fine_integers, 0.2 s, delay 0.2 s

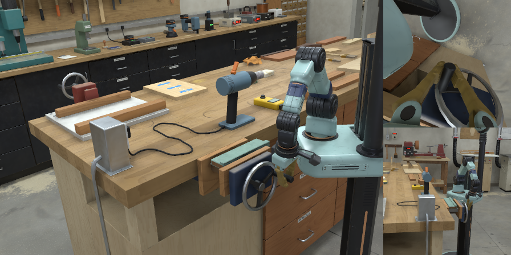R 199 176 834, -4 -26 -97, 69 69 -21, 9. Camera 369 1187 1425, 10 -92 -37, -99 -8 -7
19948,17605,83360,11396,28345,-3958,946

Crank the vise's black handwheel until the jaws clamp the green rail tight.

20914,18407,75798,11423,28397,-4199,1358
